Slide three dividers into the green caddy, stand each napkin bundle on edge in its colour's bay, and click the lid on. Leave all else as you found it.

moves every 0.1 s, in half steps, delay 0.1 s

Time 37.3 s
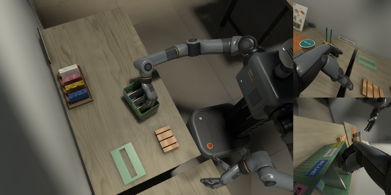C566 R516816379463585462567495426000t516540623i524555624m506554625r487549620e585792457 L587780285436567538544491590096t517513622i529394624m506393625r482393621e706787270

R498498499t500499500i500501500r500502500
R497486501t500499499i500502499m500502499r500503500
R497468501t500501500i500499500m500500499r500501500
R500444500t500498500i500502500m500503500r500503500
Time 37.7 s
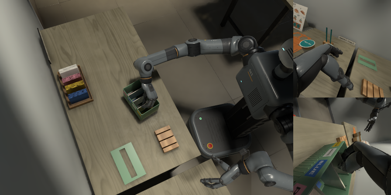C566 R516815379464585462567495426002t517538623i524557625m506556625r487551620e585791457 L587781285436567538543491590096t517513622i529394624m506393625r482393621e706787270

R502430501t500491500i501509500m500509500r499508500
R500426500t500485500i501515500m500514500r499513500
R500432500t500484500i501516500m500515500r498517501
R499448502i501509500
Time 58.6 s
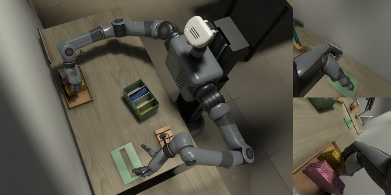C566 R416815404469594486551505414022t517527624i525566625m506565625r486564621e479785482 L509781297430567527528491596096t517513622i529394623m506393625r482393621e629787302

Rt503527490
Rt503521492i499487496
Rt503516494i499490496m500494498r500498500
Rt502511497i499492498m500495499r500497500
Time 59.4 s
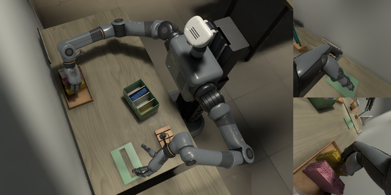C566 R416815404469594486551505414013t517532623i525562624m506562624r487557621e479785482 L509781297430567527528491596096t517513622i529394623m506393625r482393621e629787302

Rt501503500i500498500
R500490500t501502500
R500474500r500498500
R500450500
R500428500e490474493
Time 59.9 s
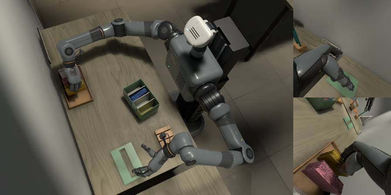C566 R416812404469594486551504414017t517529624i525563625m506561625r487557621e479784482 L509781297430567527528491596096t517513622i529394623m506393625r482393621e629787302

R504410500t500504499e487468490
R515402496
R538414489
R569442480502498501500
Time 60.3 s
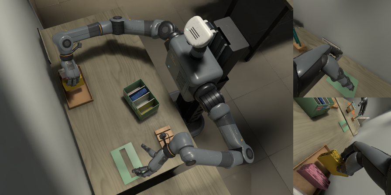C566 R417794403469594486551504414017t517528624i525563625m506561625r487556621e476777481 L509781297430567527528491596096t517513622i529394623m506393625r482393621e629787302

R590468474500496500500
R601486470501494498500
R602498471501494498500
R603500469498494499500
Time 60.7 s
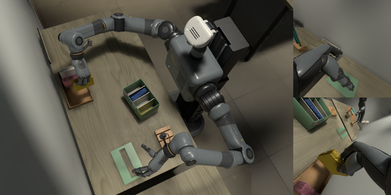C566 R435786398468594486554505416017t517528624i525563625m506561625r487556621e478776485 L509781297430567527528491596096t517513622i529394623m506393625r482393621e629787302

R603500469498494499500
R603500469501494498500
R603500469501494498500e501514494
R601498469499494497500
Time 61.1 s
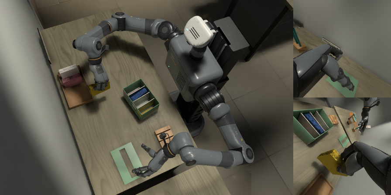C566 R457786391469594485557505418018t517528624i525563625m506561625r487556621e479778488 L509781297430567527528491596096t517513622i529394623m506393625r482393621e629787302

R601498470
R603500469500494500500
R603498469500494500500
R603498469498494499500
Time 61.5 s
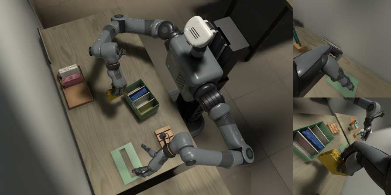C566 R479786384470594484560505420018t517528624i525563625m506561625r487556621e478780484 L509781297430567527528491596096t517513622i529394623m506393625r482393621e629787302

R601498470498494499500
R601498470501494498500
R598498471501496498500
R590500474500496500500
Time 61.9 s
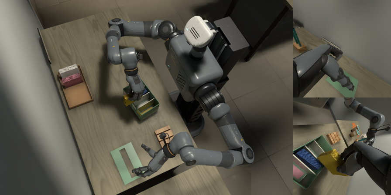C566 R501785377471594482563505423018t517528624i525563625m506561625r487556621e475778475 L509781297430567527528491596096t517513622i529394623m506393625r482393621e629787302

R572502479498496499500
R552502485498496499500
R532506493
R514510498
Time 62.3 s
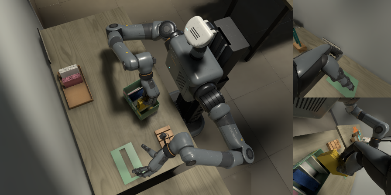C566 R518786372471594481565505424018t517528624i525563625m506561625r487556621e473776464 L509781296430567527528491596096t517513622i529394623m506393625r482393621e629787302

R504508500
hold
R500500500
hold
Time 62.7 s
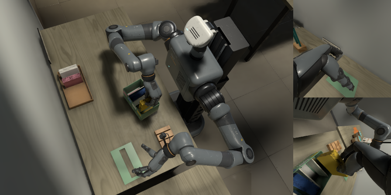C566 R520787372472594481566505425018t517528624i525563625m506561625r487556621e473776463 L509781297430567527528491596096t517513622i529394623m506393625r482393621e629787302

hold
R500508500499502497500
R500518500498504495500
R500530500
R500540500
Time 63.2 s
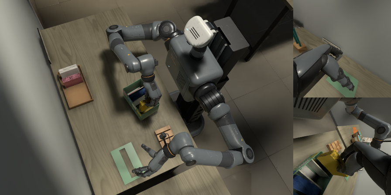C566 R520790372473594481564502423018t517528624i525563625m506561625r487556621e474778465 L509781296430567527528491596096t517513622i529394623m506393625r482393621e629787302

R499544502498500499500
R498546504497500496500
R497546505494500495500
R495542506493500497500
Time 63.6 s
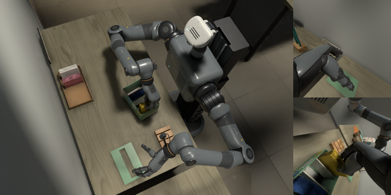C566 R519800372475595479564500423018t517528624i525563625m506561625r487556621e475783469 L509781296430567527528491596096t517513622i529394623m506393625r482393621e629787302

R495536506493500497500
R497526507495500496500t500504499i500498500
R497512505t500502499i500501500m500501500r500503500
R496500505t500498499i500505500m500506500r499509500
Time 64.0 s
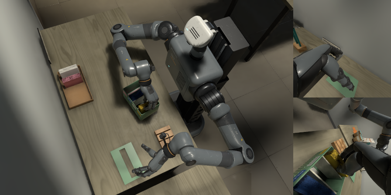C566 R518807373477594475564495423018t516528624i525563625m506561625r487556621e479789477 L509781297430567527528491596096t517513622i529394623m506393625r482393621e629787302

Rt500495499i501507499m500509500r499510500
Ri501506499m500509499r499509500
Rt501496500m500505500r499509500
Rt500498500
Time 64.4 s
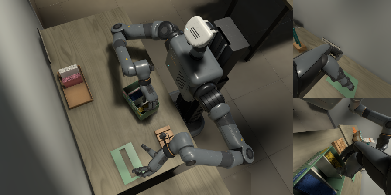C566 R518806374477594475564495423030t516523623i526570624m506570624r486566621e479790478 L509781297430567527528491596096t517513622i529394623m506393625r482393621e629787302

hold
Rr500501500
hold
R500498500
R497484501
R491468505t500497500i500503500m500503500r500503500
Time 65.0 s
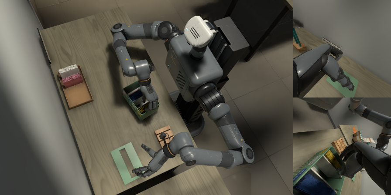C566 R518806374477594475564495423033t516522623i526571624m506571625r485571621e479789477 L509781297430567527528491596096t517513622i529394623m506393625r482393621e629787302

R467462513500502500500
R440466520
R417480529502502501500e512496545
R404494534503504504500
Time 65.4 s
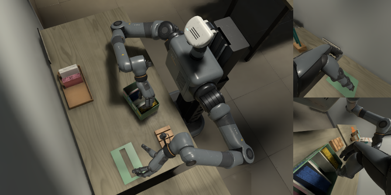C566 R511799376477594475564495423038t516520623i526574624m506574625r485574621e479786481 L509781296430567527528491596096t517513622i529394623m506393625r482393621e629787302

R400502534
R400502534502504501500
R400502534502504501500
R400500534503504504500
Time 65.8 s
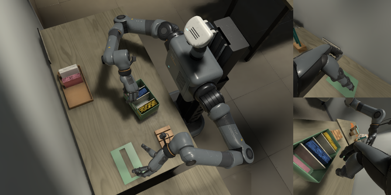C566 R490798384476594477562497421038t516519623i526574624m506574625r485574621e483786491 L509781297430567527528491596096t517513622i529394623m506393625r482393621e629787302

R400500534
R400502534504504502500
R400502534504504502500
R400500534501504503500
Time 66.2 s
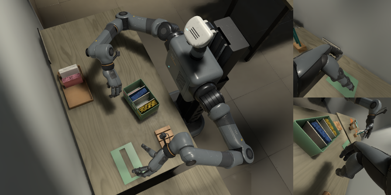C566 R468798392474594479560499420038t516519623i526574624m506574625r485574621e484784495 L509781297430567527528491596096t517513622i529394623m506393625r482393621e629787302

R400500534501504503500
R401502535503504504500
R401500535
R400500534504504502500
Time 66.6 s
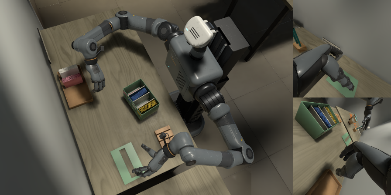C566 R446799399472594481558501419038t516519623i526574624m506574625r485574621e483782495 L509781297430567527528491596096t517513622i529394623m506393625r482393621e629787302

R400500532504504502500
R400502532503504504500
R403500531503504504500
R410500530503504504500
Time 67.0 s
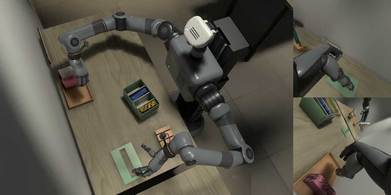C566 R424799407471594483556502417038t516519623i526574624m506574625r485574621e479779489 L509781297430567527528491596096t517513622i529394623m506393625r482393621e629787302

R428500526
R445500518
R461500512503502504500
R472498509
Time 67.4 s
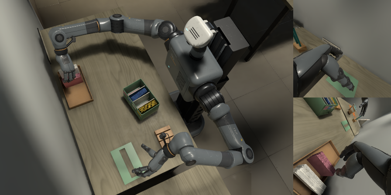C566 R408799413470594484555503416038t516519623i526574624m506574625r485574621e476775481 L509781297430567527528491596096t517513622i529394623m506393625r482393621e629787302

R484498506
R495500502
hold
hold
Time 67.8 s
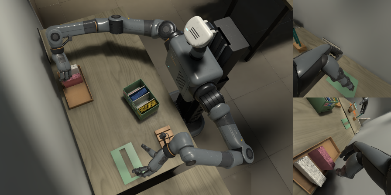C566 R404799414469594485554505416038t516519623i526574624m506574625r485574621e475773478 L509781297430567527528491596096t517513622i529394623m506393625r482393621e629787302

R508512502500502500500
R517524501500504500500
R522538504500504500500
R522546504498504499500
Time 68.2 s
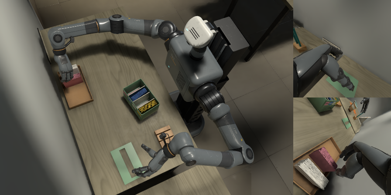C566 R406802414468594486553505415038t516519623i526574624m506574625r485574621e476775481 L509781296430567527528491596096t517513622i529394623m506393625r482393621e629787302

R521548503
R514542502500502500500
R510534502e508524506
R506526501e506520501
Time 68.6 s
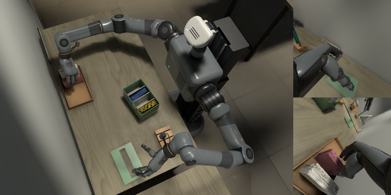C566 R410812415468594487551505414038t516519623i526574624m506574625r485574621e479781486 L509781297430567527528491596096t517513622i529394623m506393625r482393621e629787302

R502516501e504508502
hold
R500500500
Rt500503500i500498500m500497500r500497500
Rt500509500i499492500m500491500r501491500
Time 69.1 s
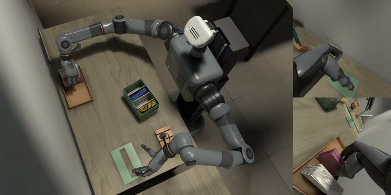C566 R410815415468594487551505414038t516519623i526574624m506574625r485574621e480783487 L509781297430567527528491596096t517513622i529394623m506393625r482393621e629787302

Rt500502500i500497500m500498500r500495500
Rt501509498i500496499m500498499r500495500
Rt500501500i500499500m500497500r500498500
Rt500503500i500497500m500495500r500496500
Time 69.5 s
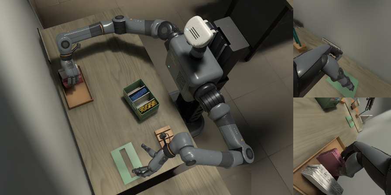C566 R410815415468594487551505414029t517525623i526569624m506570625r486568621e480783486 L509781297430567527528491596096t517513622i529394623m506393625r482393621e629787302

Rt500501501
Rt500503500i500496500m500497500
Rt500504500i500496500
Rt501505499i500498500m500498499r500497500
Rt502518495i499492498m500494498r500496500
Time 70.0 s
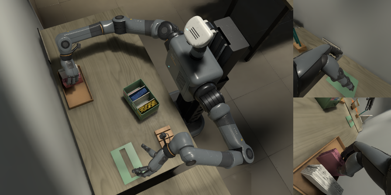C566 R410815415468594487551505414023t516526624i525566625m506565625r486564621e480783486 L509781297430567527528491596096t517513622i529394623m506393625r482393621e629787302

Rt503529490i499485495m500491497
Rt503529489i499484495m500491497
Rt503522491m500492497r500498500
Rt503516494i499490497m500493498r500497500
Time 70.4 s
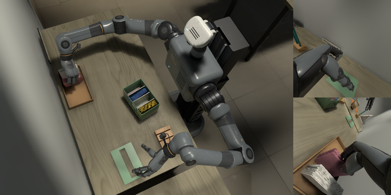C566 R410815415468594487551505414009t516537621i525562624m506562624r486561621e480783486 L509781297430567527528491596096t517513622i529394623m506393625r482393621e629787302

Rt502510497i499493498m500494498
Rt502506499i500495499m500495499r500497499
R500496500t501503499i500497499m500496499r500497499
R500482500t501502500i500497500
R500466500t501502500i500498500r500498500
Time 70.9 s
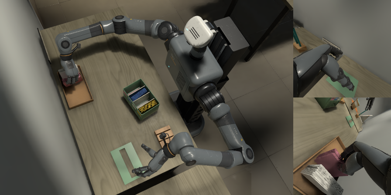C566 R410815415468594487551505414012t516534623i525563624m506562625r486558621e480783486 L509781297430567527528491596096t517513622i529394623m506393625r482393621e629787302

R500442500t501503500i500498500m500497500
R502422501t501503499
R509408500r500499500
R519408498t500504499
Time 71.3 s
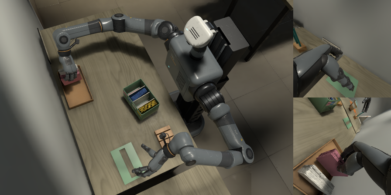C566 R410803415468594486551505414016t517530624i525564625m506561625r487556621e478778486 L509781297430567527528491596096t517513622i529394623m506393625r482393621e629787302

R545424493500496500500i500498500r500499500
R574448489
R594474489501494498500
R601492488501494498500
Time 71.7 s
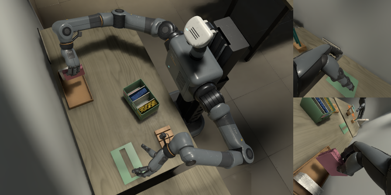C566 R420787414468594486552505415017t516529624i525564625m506561625r487556621e479773490 L509781296430567527528491596096t517513622i529394623m506393625r482393621e629787302

R603500485499494497500t500504499m500498499e524520538
R601500484498494499500
R603500485498494499500i500498499
R604500485499494497500
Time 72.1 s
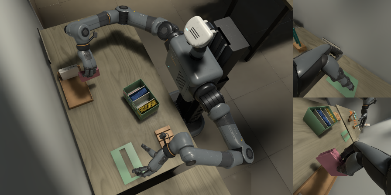C566 R441785411469594485556505417017t516528624i525564625m506561625r487556621e484776499 L509781297430567527528491596096t517513622i529394623m506393625r482393621e629787302

R604500485501492498500
R601500484501492498500
R601500484499494497500
R600498486498494499500
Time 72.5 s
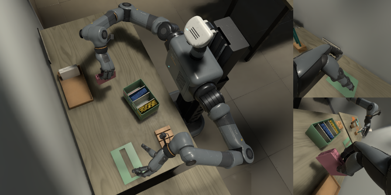C566 R464786407470594484560506420018t516528624i525564625m506561625r487556621e487776504 L509781297430567527528491596096t517513622i529394623m506393625r482393621e629787302

R602498486498494499500e505504503
R600500486501494498500
R590500488501494498500
R577500488498494499500
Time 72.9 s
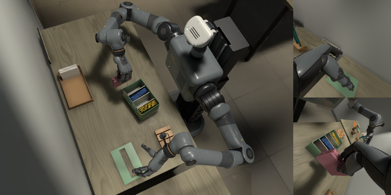C566 R486785404471594482563505423018t516528624i525564625m506561625r487556621e489776505 L509780297430567527528491596096t517513622i529394623m506393625r482393621e629787302

R557502492498496499500
R540504495
R521508497
R507510499
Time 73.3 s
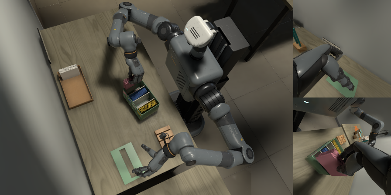C566 R499786402471594481565505424018t516528624i525564625m506561625r487556621e488775504 L509781297430567527528491596096t517513622i529394623m506393625r482393621e629787302

hold
hold
R500500500
hold
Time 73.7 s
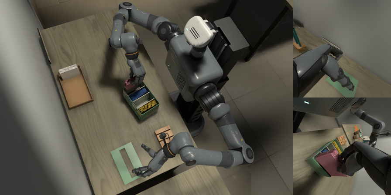C566 R500787401471594481565505425018t516528624i525564625m506561625r487556621e488776505 L509781297430567527528491596096t517513622i529394623m506393625r482393621e629787302

hold
R498502499496498498500
R496504498493498497500
R497508496491498496500
R499512497491498496500
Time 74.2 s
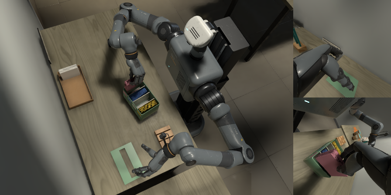C566 R500788401473594478566501425018t516528624i525564625m506561625r487556621e489777505 L509781297430567527528491596096t517513622i529394623m506393625r482393621e629787302

R501526498493498497500
R501540498
R501546498500498500500
R502546496504500502500
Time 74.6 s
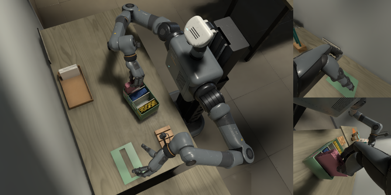C566 R500795400475593474567497426018t516528624i525564625m506561625r487556621e493782508 L509781297430567527528491596096t517513622i529394623m506393625r482393621e629787302

R505546494505500503500
R506544492506500505500
R505538494506500505500
R504528495505500503500
